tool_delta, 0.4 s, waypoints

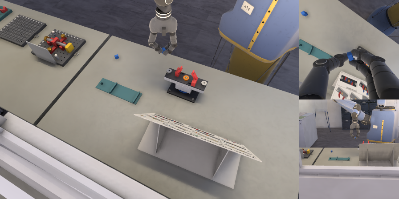R 18 689 689, -2 100 -1, 100 2 1, 3, tips 0 -13 176, 15 15 178, -15 10 177. Base. Camera 1746, -5 85 52, 100 6 0

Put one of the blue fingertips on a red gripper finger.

R439564489499499547497t500508497i500490496m500498499 B501500500
